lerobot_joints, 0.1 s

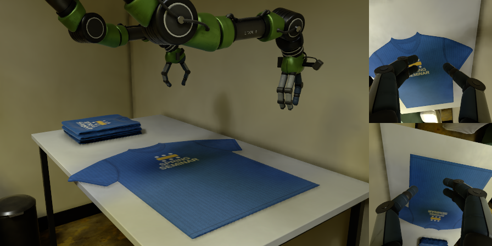R joints 5 41 56 17 -58 153, 772 -254 290, 2 0 -100, -95 -30 -2, 50, tips 0 -34 146, 12 33 146, -12 33 146. L joints 15 41 55 22 -60 146, 754 363 288, 2 -1 -100, 97 -25 2, 49, tips 0 34 145, 12 -32 146, -12 -32 146. Torso joints 832. Base. Camera -39 -904 475, 53 81 -24, 83 -55 -1
{"right_j1.pos": 5.2, "right_j2.pos": 40.6, "right_j3.pos": 55.7, "right_j4.pos": 17.2, "right_j5.pos": -58.3, "right_j6.pos": 153.2, "right_grip.pos": 40, "right_thumb_x.pos": 0.0, "right_thumb_y.pos": -34.3, "right_thumb_z.pos": 145.6, "right_index_x.pos": 11.5, "right_index_y.pos": 32.8, "right_index_z.pos": 146.4, "right_middle_x.pos": -11.5, "right_middle_y.pos": 32.8, "right_middle_z.pos": 146.4, "left_j1.pos": 15.0, "left_j2.pos": 40.8, "left_j3.pos": 55.0, "left_j4.pos": 22.0, "left_j5.pos": -60.4, "left_j6.pos": 145.6, "left_grip.pos": 39, "left_thumb_x.pos": 0.0, "left_thumb_y.pos": 34.0, "left_thumb_z.pos": 145.3, "left_index_x.pos": 11.5, "left_index_y.pos": -32.5, "left_index_z.pos": 146.4, "left_middle_x.pos": -11.5, "left_middle_y.pos": -32.4, "left_middle_z.pos": 146.4, "t1.pos": 832.1, "forward.pos": 0.0, "left.pos": 0.0, "turn_left.pos": 0.0}

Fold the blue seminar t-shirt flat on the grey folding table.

{"right_j1.pos": 5.4, "right_j2.pos": 40.8, "right_j3.pos": 55.4, "right_j4.pos": 11.9, "right_j5.pos": -57.5, "right_j6.pos": 161.8, "right_grip.pos": 40, "right_thumb_x.pos": 0.0, "right_thumb_y.pos": -33.8, "right_thumb_z.pos": 146.2, "right_index_x.pos": 11.5, "right_index_y.pos": 32.6, "right_index_z.pos": 146.9, "right_middle_x.pos": -11.5, "right_middle_y.pos": 32.6, "right_middle_z.pos": 146.9, "left_j1.pos": 15.5, "left_j2.pos": 41.2, "left_j3.pos": 54.6, "left_j4.pos": 17.5, "left_j5.pos": -59.4, "left_j6.pos": 152.5, "left_grip.pos": 39, "left_thumb_x.pos": 0.0, "left_thumb_y.pos": 34.2, "left_thumb_z.pos": 145.3, "left_index_x.pos": 11.5, "left_index_y.pos": -32.8, "left_index_z.pos": 146.5, "left_middle_x.pos": -11.5, "left_middle_y.pos": -32.8, "left_middle_z.pos": 146.5, "t1.pos": 832.1, "forward.pos": 0.0, "left.pos": 0.0, "turn_left.pos": 0.0}
